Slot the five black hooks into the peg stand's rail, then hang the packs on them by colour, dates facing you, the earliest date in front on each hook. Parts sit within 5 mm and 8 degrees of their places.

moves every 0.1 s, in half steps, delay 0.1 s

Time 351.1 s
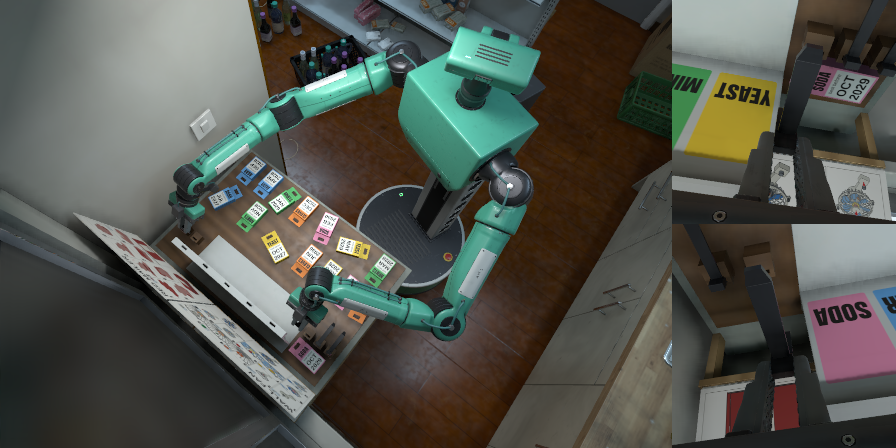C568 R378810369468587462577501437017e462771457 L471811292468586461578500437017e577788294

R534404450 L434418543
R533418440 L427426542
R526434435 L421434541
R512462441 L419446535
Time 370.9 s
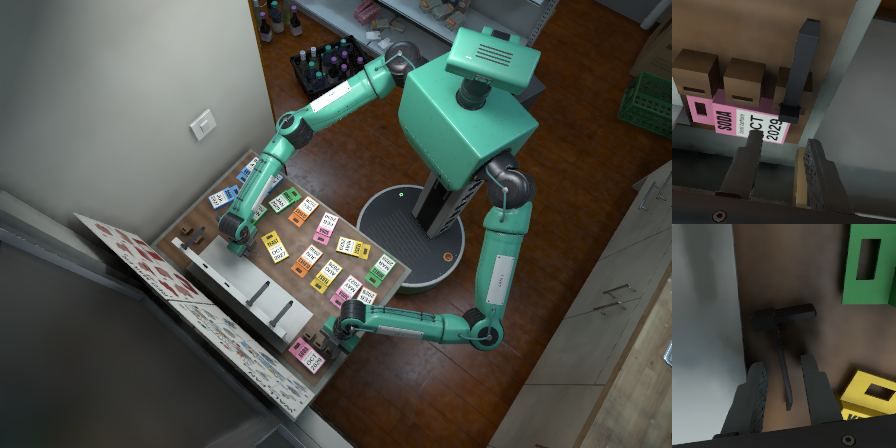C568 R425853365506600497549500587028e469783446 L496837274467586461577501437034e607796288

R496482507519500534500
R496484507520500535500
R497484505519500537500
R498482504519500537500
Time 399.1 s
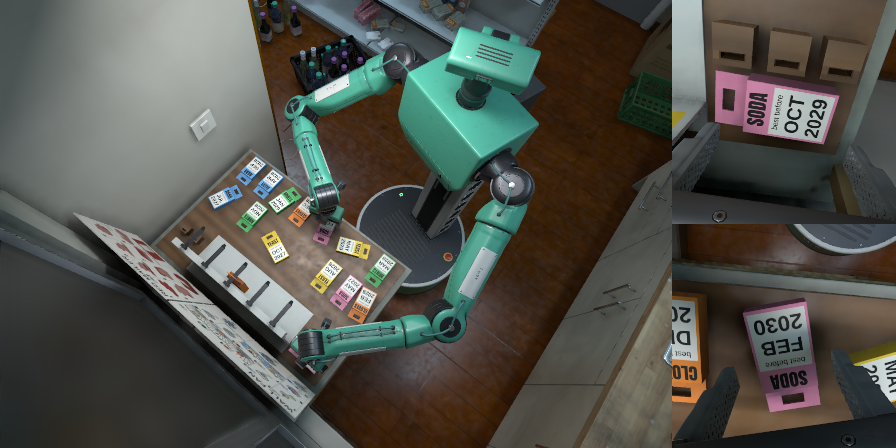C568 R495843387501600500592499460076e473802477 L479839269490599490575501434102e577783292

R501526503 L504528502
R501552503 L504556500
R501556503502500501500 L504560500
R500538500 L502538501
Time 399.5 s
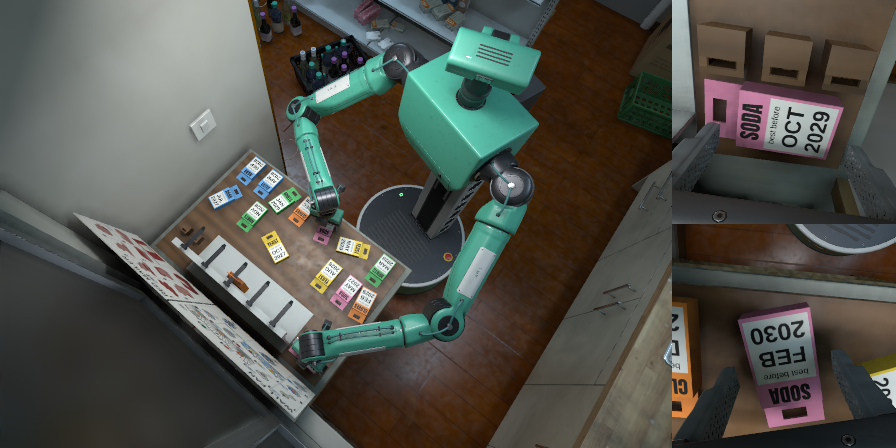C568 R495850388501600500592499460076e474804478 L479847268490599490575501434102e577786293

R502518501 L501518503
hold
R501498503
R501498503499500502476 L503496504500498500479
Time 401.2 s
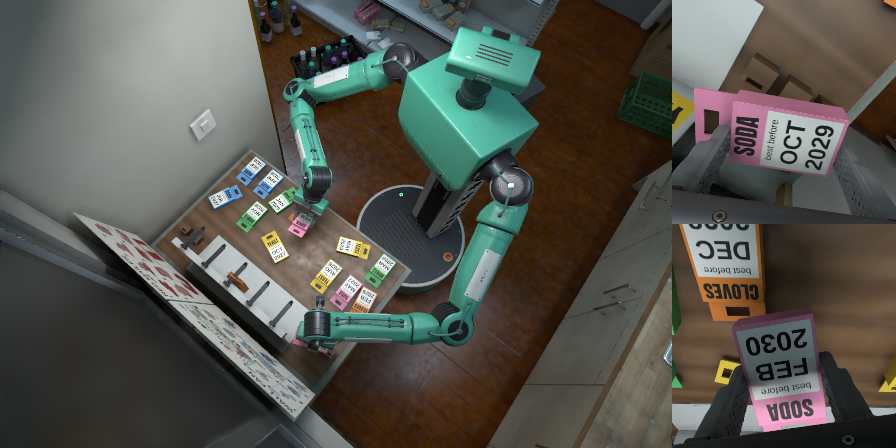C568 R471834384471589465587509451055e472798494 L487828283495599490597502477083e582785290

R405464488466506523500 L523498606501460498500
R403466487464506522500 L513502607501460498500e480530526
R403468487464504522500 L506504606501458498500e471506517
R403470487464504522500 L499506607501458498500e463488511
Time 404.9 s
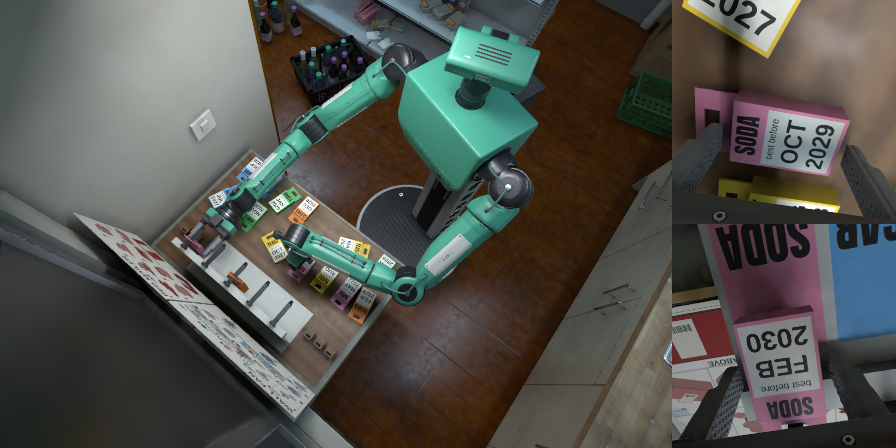C568 R388814354437499422578501437070e483813469 L477850351510599491563501578097e557801320

R504498504500500496500 L504494502500504500500
R516498522502502483500 L509472505502516501500e498484486
R531500540504506471500 L518450509502530501500
R543504553506508462500 L531444514502538501500
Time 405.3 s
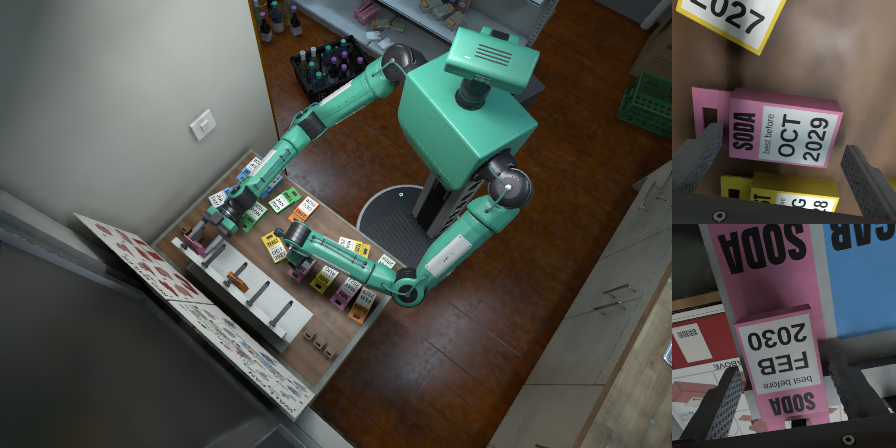C568 R390814357436505423577495436070e481812472 L477847352509599491568501573097e557800319

R547508553507508461500e469458579 L544452520502542501500
R544506551507508461500 L551462524502542501500
R544508551507510461532 L554468525502540501504
R545510552507512461500 L558476527502540501500
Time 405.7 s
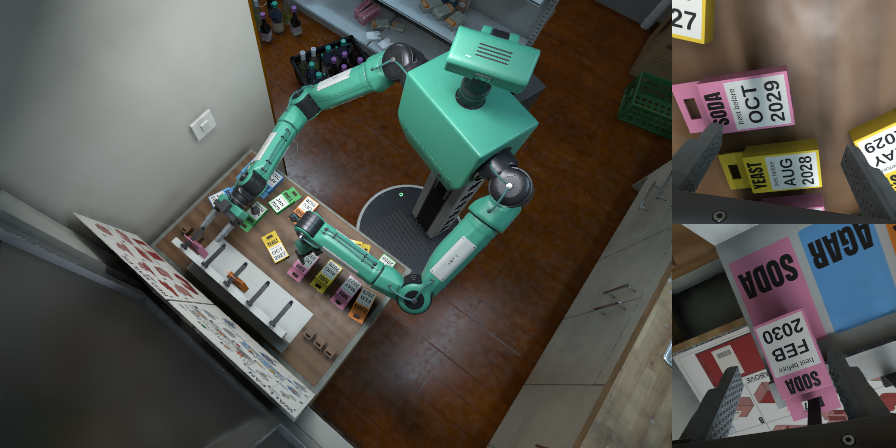C568 R399816368436526428569477431070e476805489 L486838356505599489587501550097e561797313

R545510552506512462500 L559480530500540500500
R543508553506514462500 L559484530500540500500e514486476
R542508555507516463500 L559488530500540500500e510468467
R543510553507518463500 L560494528498540499500e509470469
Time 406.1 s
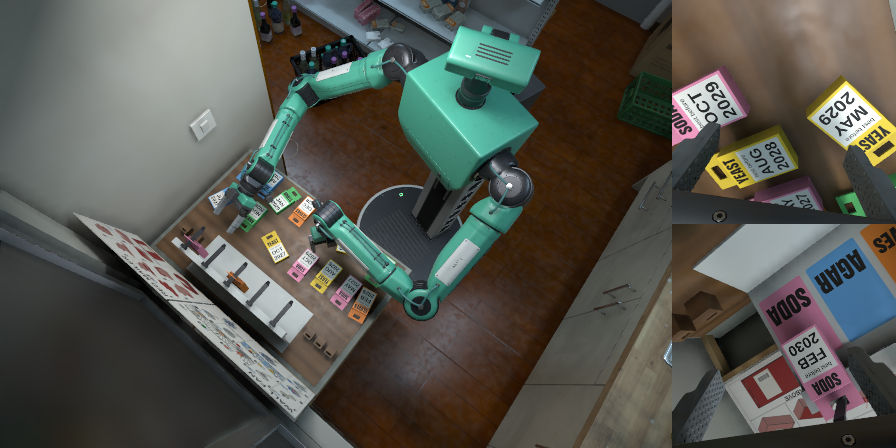C568 R407818379439546435553463424102e475801500 L498834362501599488597502523101e565797308

R543512553506520465500 L562498529498540499500
R541510557508520466500 L561504531498540499500e513490484
R540510558508520466500 L557510529498540499500e505474480
R537512559508522466500 L547522522498538499500e505476482
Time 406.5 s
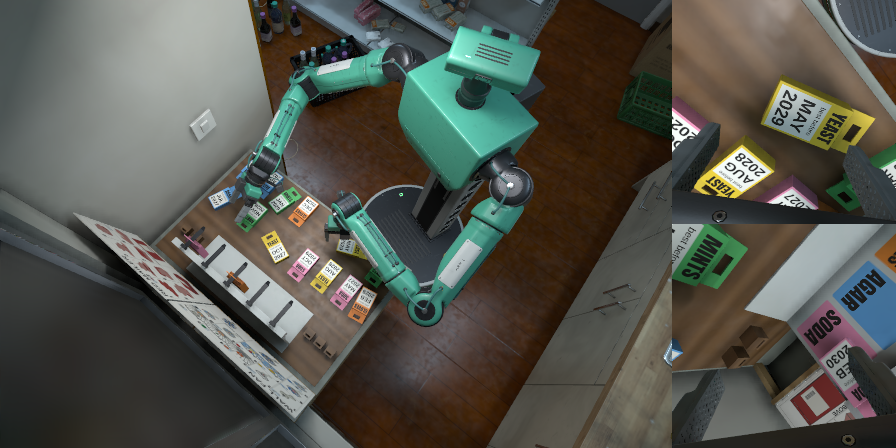C568 R416821390444563446532456416102e476799507 L510835368497599487600502493101e567792303

R535514560509524469500 L535528515499536497500
R531510563511526470500 L521520508501522498500
R528510564511526470500e497486519 L507508504500508500500
R523510565511526470500e496484521
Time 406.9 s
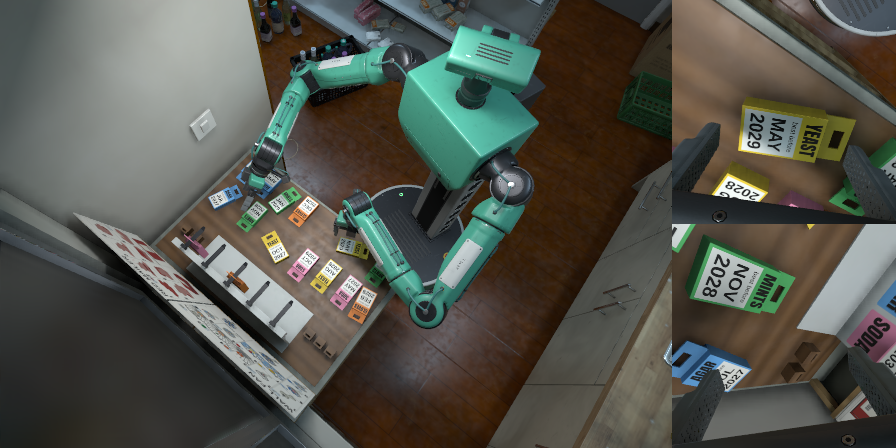C568 R423824403453578460506457410102e477798512 L516839371495599487596501473101e569790301

R520512566512526472500
R515512568514528473500
R512512569513528475500 L503498499
R508512569514530476500
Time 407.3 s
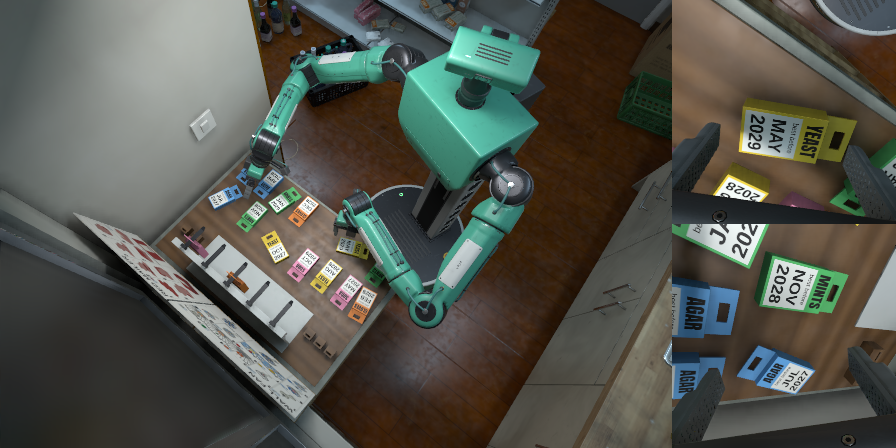C568 R426827417463590475481466408102e477795517 L516840371495599487596501473101e568790301

R505514570516530477500
R504516567516530477500
R502518566515530479500
R500522565517530480500
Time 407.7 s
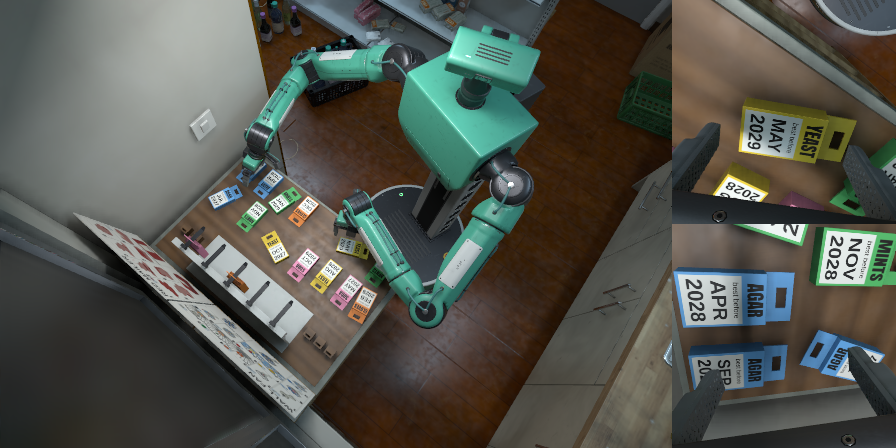C568 R427831431475597491457481412102e478793520 L516840371495599487596501473101e568790301

R500528563518530482500
R501534547516524486500
R500538531513518491500
R502524514507510495500
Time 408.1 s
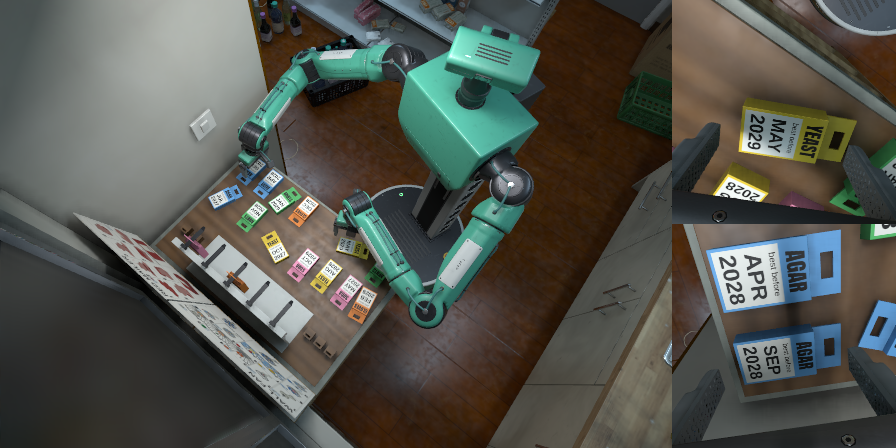C568 R427837443487599506439497421102e478793521 L516840371495599487596501473101e568790301

R502508505
hold
hold
R504526500e503504499 L503530499
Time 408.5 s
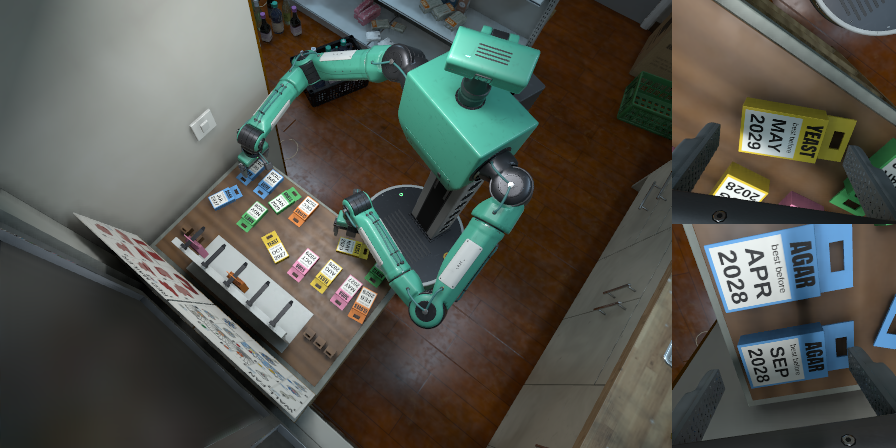C568 R426840444489599508437499422102e478794521 L516840371495599487596501473101e568790301

R504554502e506512496 L504558497
R504556502 L505560498
R503538499 L503538499
R503516499 L502516501
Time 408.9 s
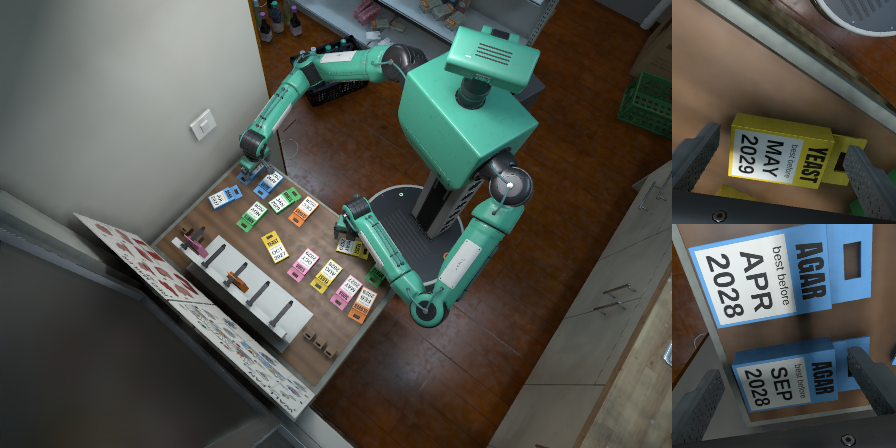C568 R427849445489599508437500422102e480796521 L516849371496599487596501473101e571794302

R503504499
hold
R503498499502500501480 L503500499500500500480
hold
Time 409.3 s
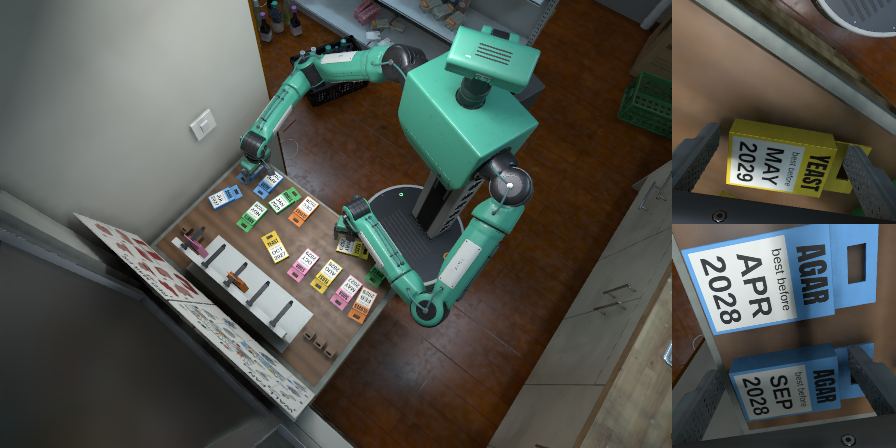C568 R427851444489599508437499422102e480797520 L516851371495599487596501473100e571795302

hold
hold
R501492498496500503500 L503496499500502500500
R501470489487500512497 L500482496496510503497
R501448476478500522500 L497464492492518507500
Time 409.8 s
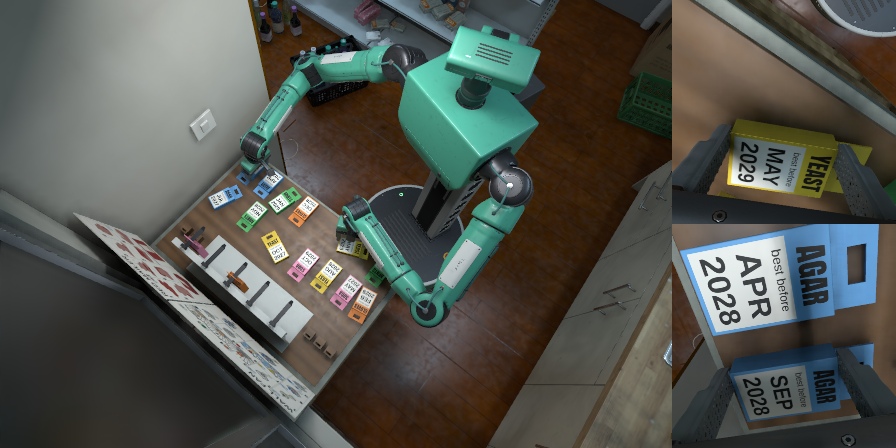C568 R426851444488599508437499422084e480797520 L516851371495599487596501473084e571795302

R504436453472502528500 L496456487486526511500
R504434435471502530500 L491458482481530511500e480456487
R508442419472502528500 L488462476479534510500
R506450413470500528500 L483462471478534507500
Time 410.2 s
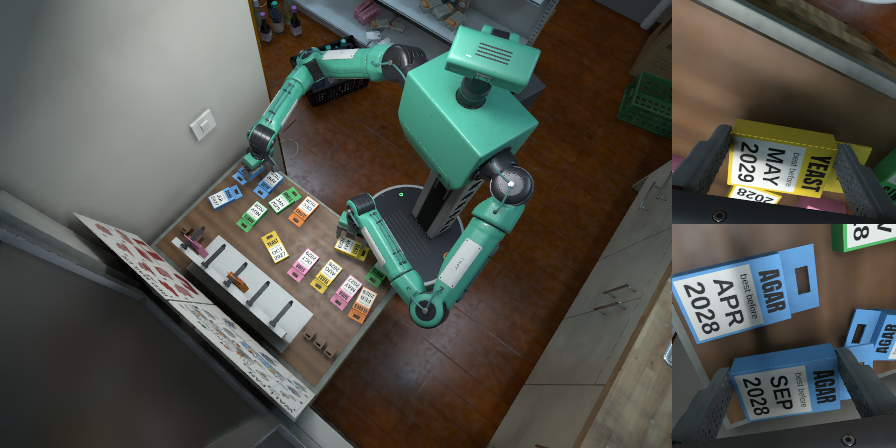C568 R427839436470595491439474425084e482796525 L515843369487597479590503457084e568788300

R508458410470500528500 L484466469478532507500
R508460410469500529500e503528468 L484466469476532508500
R509464408468500528500e506532462 L484470465476532508500
R507466407469500527500e508538457 L482472464475530505500
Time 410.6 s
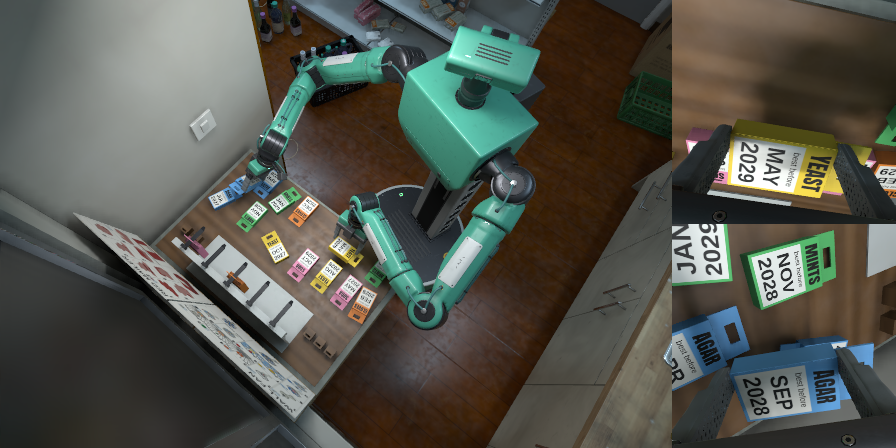C568 R427830418452583473446447434084e483801519 L511836363475592469577499436084e566780297

R505468406469500527500e514542451 L481474463473530504500
R505470406469500527500e516544447 L481476463473530504500
R507472407469498527500 L481476463471530503500
R505472406469498527500 L481478463471528503500
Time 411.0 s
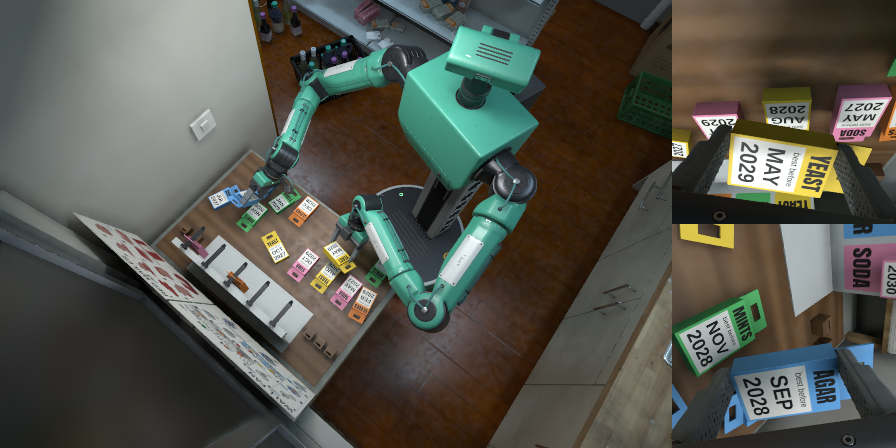C568 R427824398438565456458425449084e485809510 L506831355463584459561488422084e564771295

R505474406467498526500 L479476462470526502500
R502476407467498526500e530546432 L480478461470526501500e495458493
R500476408467498526500e532542429 L481480463469526500500e494456495
R497476409467496526500e537542422 L481482463469524500500e496460496
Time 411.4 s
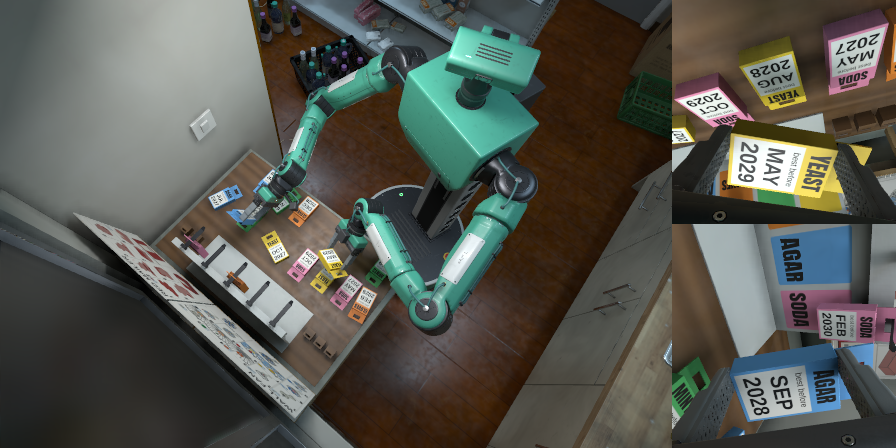C568 R428819379429541443474409467084e491819497 L501827347453573450545472416084e563763293

R493480409467496526500e543542414 L481482463467524499500
R488480413468496524500 L480482461467522499500
R483484427471496521500 L479482462465522498500
R482488446477496520500 L479482462465520498500
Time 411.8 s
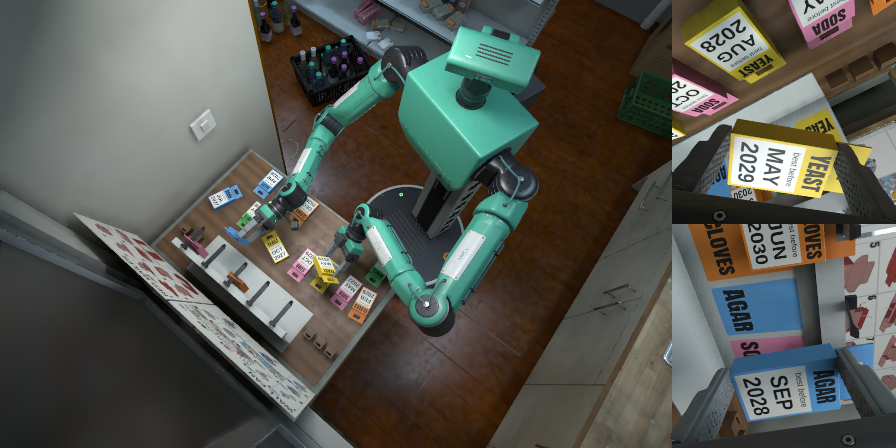C568 R425815360425513435492401489084e499828481 L497823339444561443531452418084e562755293

R489496472486498511500 L478482464463518497500
L480484465463518497500e487468507
L479484467463518497500e487466509
L479484467463516497500e489474508
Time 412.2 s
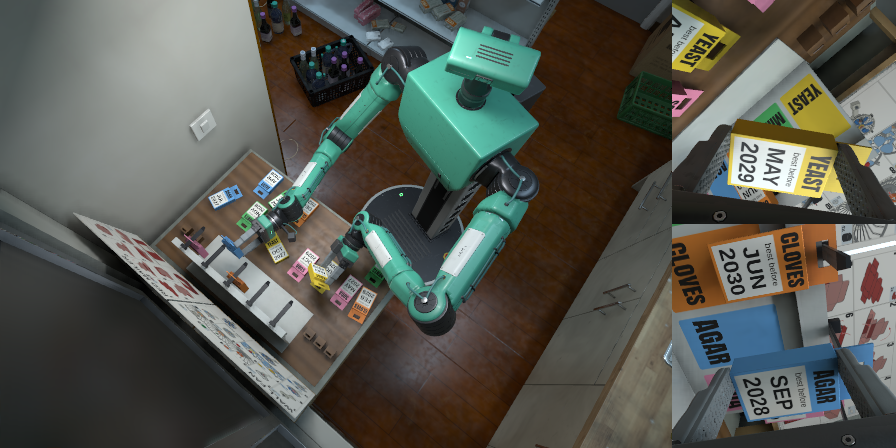C568 R423813352426499433500400500084e506832470 L492820331437547438519431430084e560748293

L478484464462514496500e499500502
L479486462462512496500e514522489
Re495498497 L479488462462510494500e520532488
L480488465462510494500e520534488
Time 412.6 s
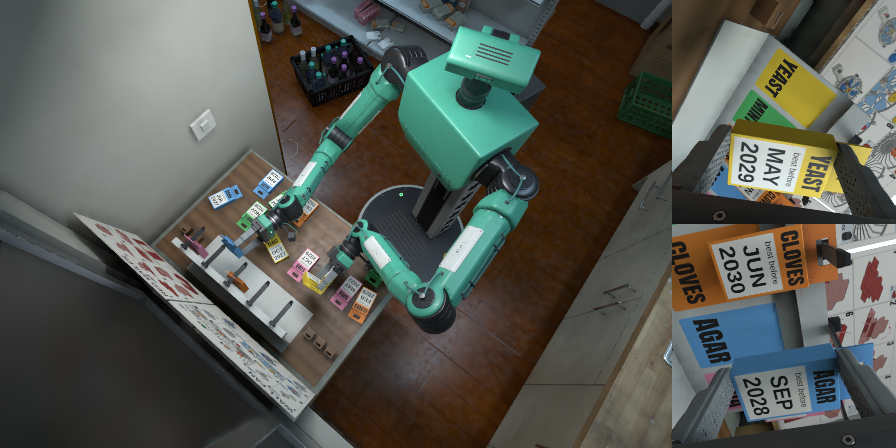C568 R423814352426500433500400500084e506831470 L487817324431531434510414449084e560747293

L480488465460510495500e519536489
R501494503499500502500 L478486464460508495500e522536489
R502496501 L477488466460506495500e521538490
L479488467462504496500e520538492
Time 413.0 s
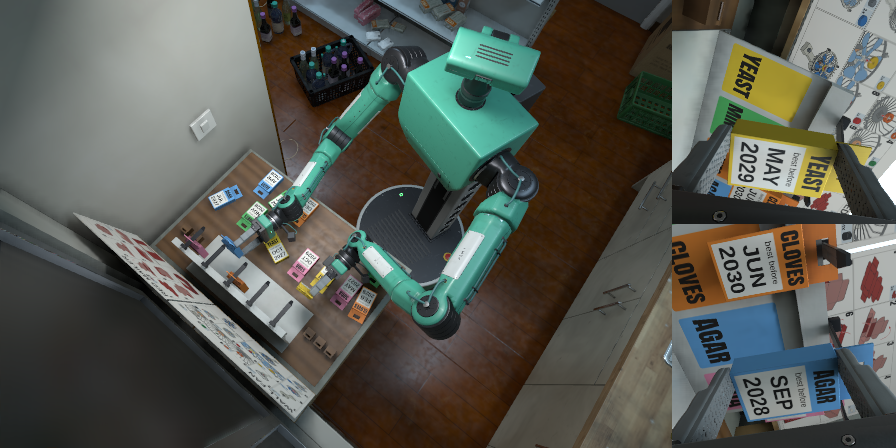C568 R423813352426499433501400500084e506832471 L482815316428515432504403475084e565754291

L479492467468504497500e516532495
L477492470477502497500e513524496
R501498503 L487494482487500498500e508514497
hold
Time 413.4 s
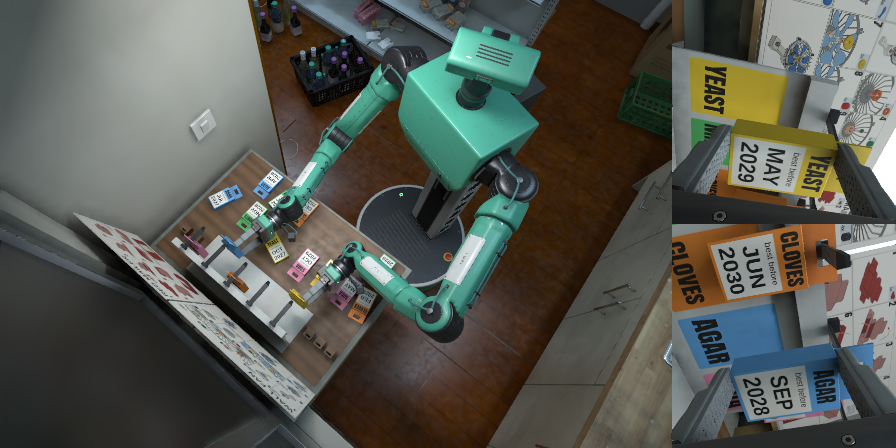C568 R423813352426499433501400500084e506832470 L477814309426501432501400498084e568761290

hold
L501498503
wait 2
R501498503 L501498503
L500500504
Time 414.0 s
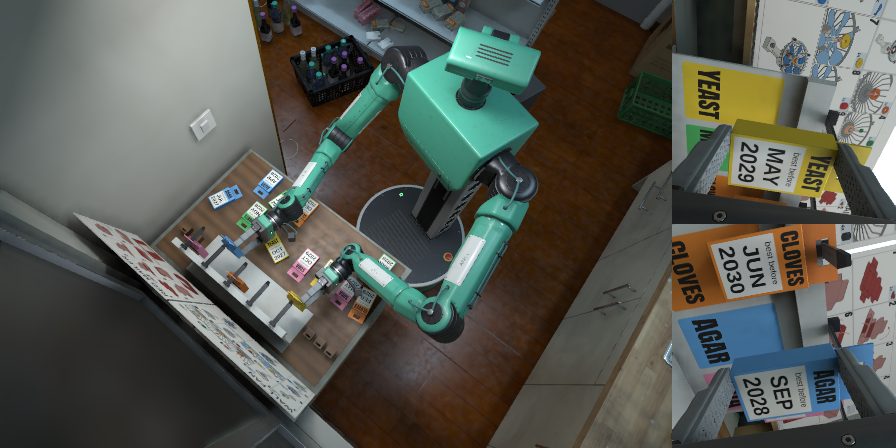C568 R423813352426499433501400500084e506832470 L476814308427500432500400499084e569761289

R501498503
hold
hold
hold
R490498488 L493498487500502500500
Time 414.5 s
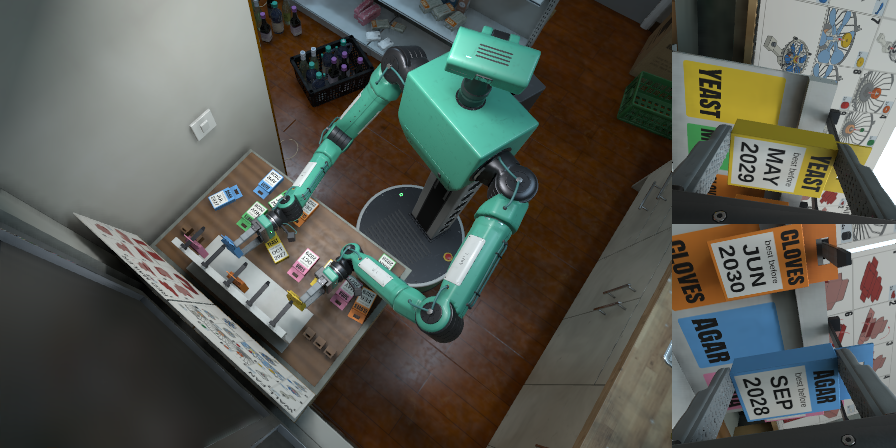C568 R422814352426499433501400500084e506832471 L476814308427500432500400499084e568762290

R480500474 L480498472
R469502460e477480452 L468498457
R464502452e477476444 L462500451
R461500453e491478435 L463500454
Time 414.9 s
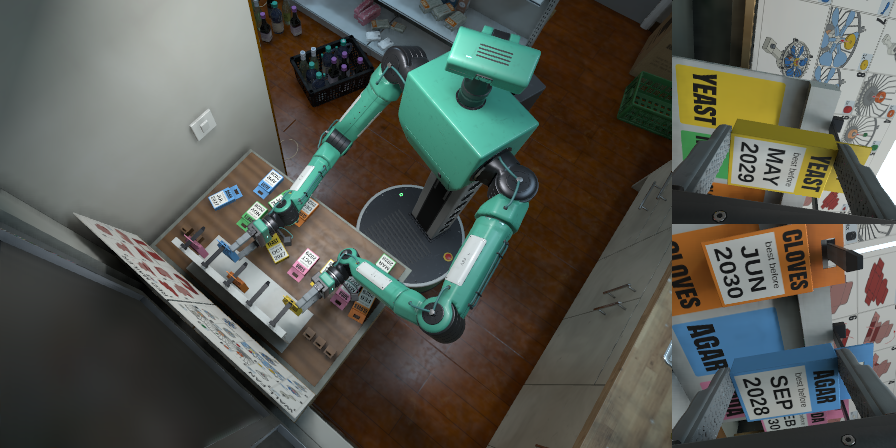C568 R419814347426499433501400501084e505830465 L472814303426500433500400499084e569761289

R469500460501498498500e505484433 L468500461
R483502476 L481502475
R493502492500500500514 L494504490500500500514
R499504502
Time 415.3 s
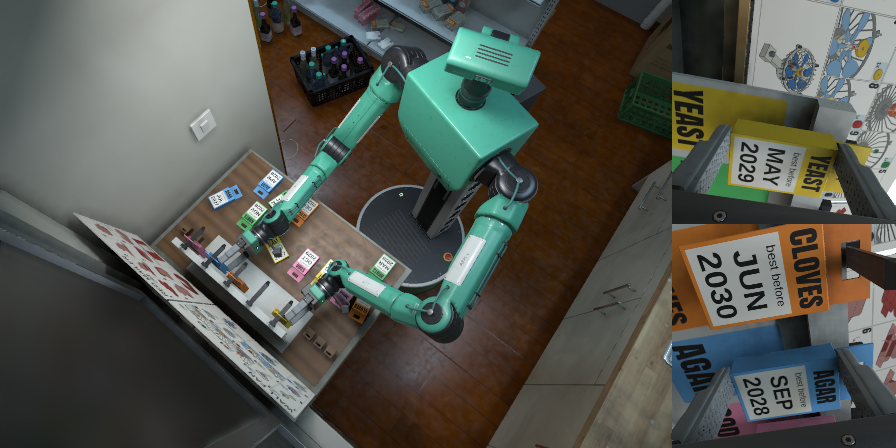C568 R412815339427500432500400500084e504827453 L465815294426500433500400499084e568760290

hold
hold
R504496506503500499500 L504500506501502498500
R516498522515500501500 L518502522513502491500
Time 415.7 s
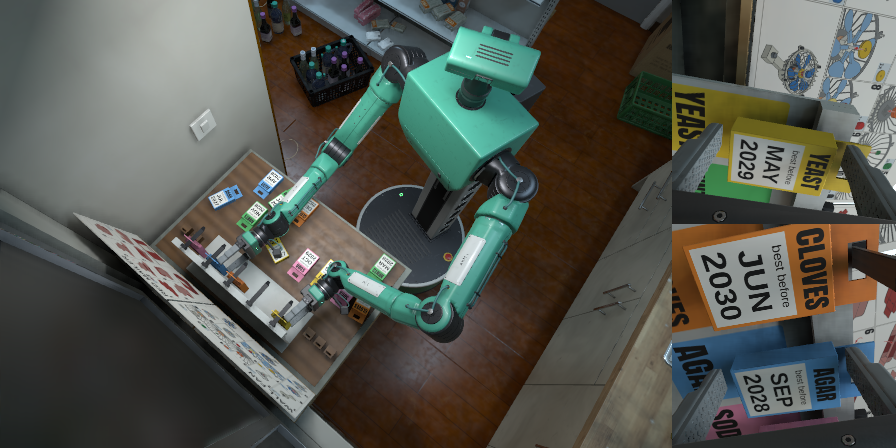C568 R411816339426499432501400500098e505827452 L465815294426500433500400499098e568761290

R529500540530500502500 L534504544526504484500e519478485
R537504550540498500500 L548504560534504481500e525476481
R541504552541496498500 L552506565535502480500e524478483
R541506548541494498500 L555508564535502480500
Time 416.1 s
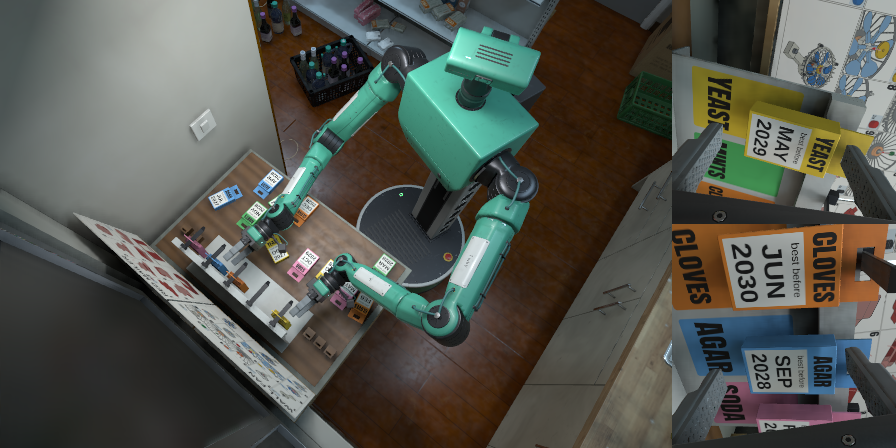C568 R416816345426512433501402482098e496824466 L471816302425517436491402484098e572757287

R542508546540492500478e445456560 L554506561535502480504
R542504546540490500500 L560508559534500477500
R544504547541488498500 L563506557534500477500e524484488
R546504546539488498500 L569506551534500477500e532486485
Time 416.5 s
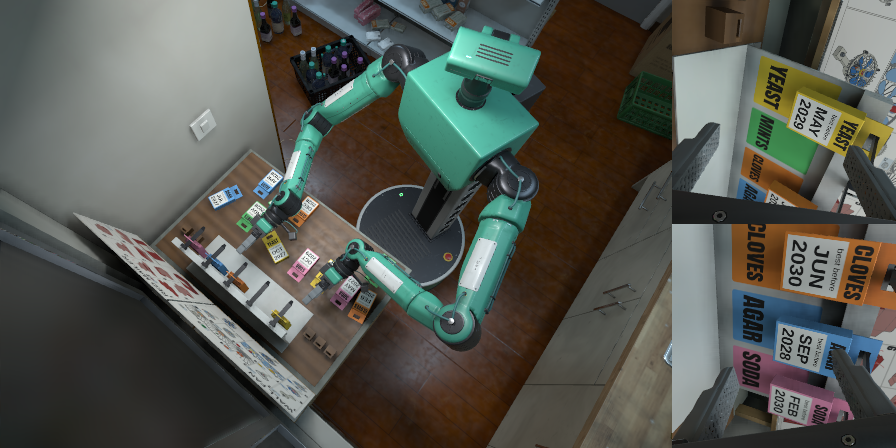C568 R425818354430531436502411455076e485816479 L482818314430544444476411460102e578754283

R547502544539488498500 L573504542533498479500e541486481
R549504541539486498500 L579504529534498477500e550484481
R551500537539484498500 L583504518534498477500e563482478
R554502534538482497500 L585506505532496476500e573480476
